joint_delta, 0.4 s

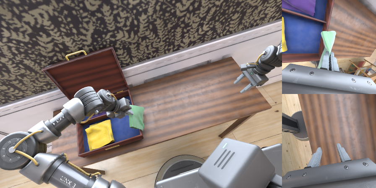R joints 126 64 -123 118 -68 24 55, 435 -368 136, 0 31 -95, 100 -1 0, 49. L joints 122 48 -116 121 -55 24 -12, 460 223 170, 0 -39 -92, 1 -92 39, 3. Torso joints 607. Base. Camera 128 145 883, 51 -1 -86, -26 -95 -15

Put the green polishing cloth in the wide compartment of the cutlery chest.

R500500500500500499500500 L470587471475524513393501
